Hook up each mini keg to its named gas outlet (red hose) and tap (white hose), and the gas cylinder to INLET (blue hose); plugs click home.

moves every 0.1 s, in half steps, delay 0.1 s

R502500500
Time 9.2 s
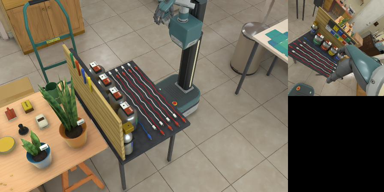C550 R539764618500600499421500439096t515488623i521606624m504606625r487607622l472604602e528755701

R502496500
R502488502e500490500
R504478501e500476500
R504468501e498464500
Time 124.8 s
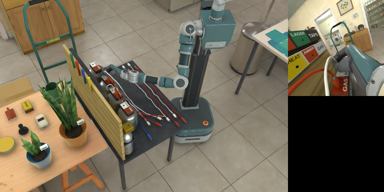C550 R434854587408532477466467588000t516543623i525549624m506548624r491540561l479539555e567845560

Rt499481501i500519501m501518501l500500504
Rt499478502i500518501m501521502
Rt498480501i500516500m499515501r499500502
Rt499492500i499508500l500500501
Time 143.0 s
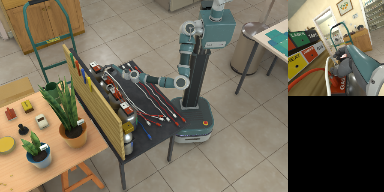C550 R436855587408533477466467588035t515522624i524572625m506573625r490541566l479539559e567841555

hold
R504500501
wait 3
Rt500498500
Rt500498501
R507498503
R526494510t501497500
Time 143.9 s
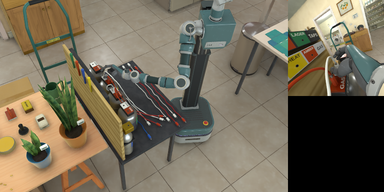C550 R436855587408533477466467588035t515522625i524572625m506573625r490541566l479539559e568841555

R549492519t501498500
R571500528t500499500
R580516532t500501500
R576544531
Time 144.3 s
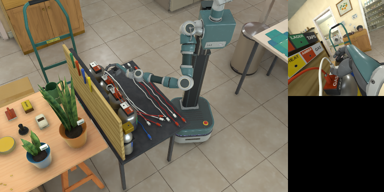C550 R445854590408533477466467588037t516520625i524572625m506573625r490541566l479539559e576841555

R565570527
R554590522
R547592519e546540574
R530560514
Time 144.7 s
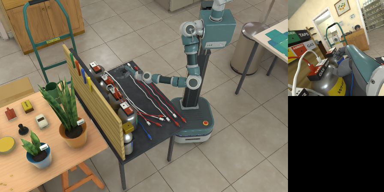C550 R459867595408532477466467588036t516521625i524572625m506573625r490541566l479539559e590850568

R511522506
hold
hold
hold
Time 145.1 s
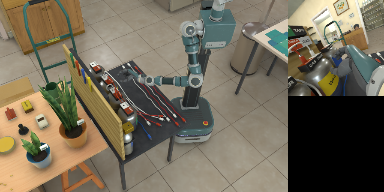C550 R462875597408532477466467588036t516521625i524572625m506573625r490541566l479539559e594853574

R502498502
R502498500
hold
hold
hold
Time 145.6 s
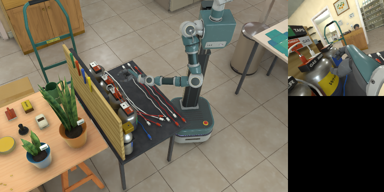C550 R462875597408532477466467588036t516521625i524572625m506573625r490541566l479539559e594852574

R510500515504490487500t499506500i500495500m500496500
R516500526507482477500
R511498521506476473500t500505500i500495500m500496500
R501496506504472475500t500501500i500499500e476492477
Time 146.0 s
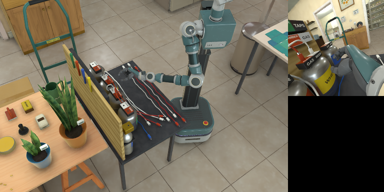C550 R465876599416545469453469583027t515526625i524567625m506569625r490541566l479539559e594851571

R491494497503468479500t501506498i499497499m500497499r500500499e463498485
R489494494502466484500t500502500i500499500m500498500r500499500e459504494
R491494497500470490500t500504499i500498500e460508500
R496496499499474494500t500509498i500496499m500497499r500500498l500500498e466506501
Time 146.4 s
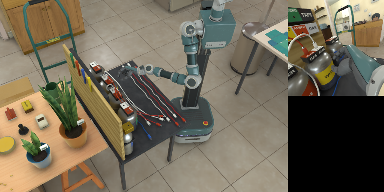C550 R463875598431555452432475569021t515530624i524565625m506566625r490540566l479539559e587851569

R495496497499478494500t500499500i500500501m500499500r500501500l500500501
R495496497501480494500t500496501i500501501m500500501r500500501l500500501
R497496496501480496500
R497496496501480496500
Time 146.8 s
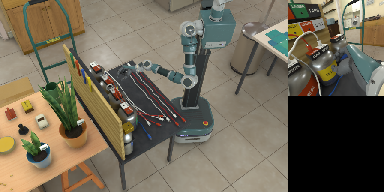C550 R462875596442558443421478558021t515529624i524565626m506566625r490540566l479539560e582854573

R497498496499478496500
R497498496501478496500
R499498496501480496500
R499496496501480496500
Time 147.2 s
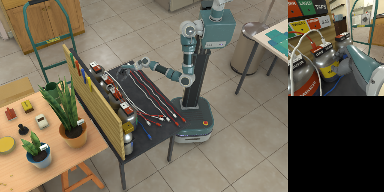C550 R462874595453560435413480545021t515529624i524565626m506566626r490540566l479539560e579858580

R499498496501480496500
R499498494503478493500
R501496492503472491500
R500494490504466487500
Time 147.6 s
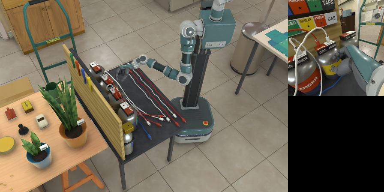C550 R462874593467563430406484529021t515529624i524565626m506566626r490540566l479539560e575861588

R502496488505464483500
R506496485507466481500e450508542
R510496484509468478500e451504538
R514494484509468478500e451500538
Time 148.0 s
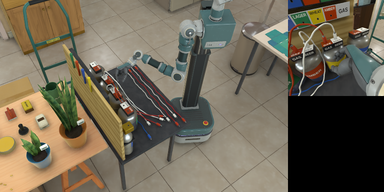C550 R464874590494569428400497505021t515529624i524565626m506565626r490540566l479539560e565863597

R518496483511468478500
R521498481511468478500
R529498479513470478500
R535496476515472478500
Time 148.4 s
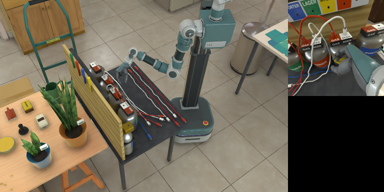C550 R469873586521573435402513483021t515529624i524565626m506565626r490540566l479539560e558862605

R544496473517472477500
R552496470519472479500
R565494464524474482500
R577492458526476488500e513504516
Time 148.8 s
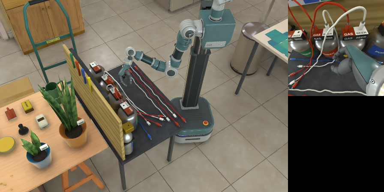C550 R480873580544576452411531468021t515529624i524565626m506565626r490540566l479539560e555862608

R590492452527478494500e527508544
R597492449529480502500e529508570
R603492446526480510500e526504581
R602490442523482517500e517496582
